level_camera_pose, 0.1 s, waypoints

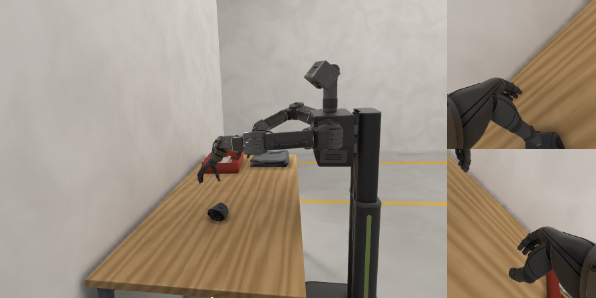R 92 468 1846, -10 99 2, -98 -10 15, 36, tips 12 15 104, 18 64 105, 3 63 105, -11 64 102, -23 66 92. L -96 505 1549, 8 100 -2, 97 -8 -23, 77, tips 12 6 105, 18 -84 105, 4 -84 105, -11 -84 103, -23 -84 88. Base. Camera 676, -1 22 98, 100 6 0
R523617711490599502402490515036t500500500i500500500m500500500r500500500l500500500 L476626637508600498597492477077t500500500i500500500m500500500r500500500l500500500 B500500500

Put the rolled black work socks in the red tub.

R523617711490600501402490515035i500498500r500499500 L481636624501600500598499479080t500504499i500496499m500495500r500495500l500497498
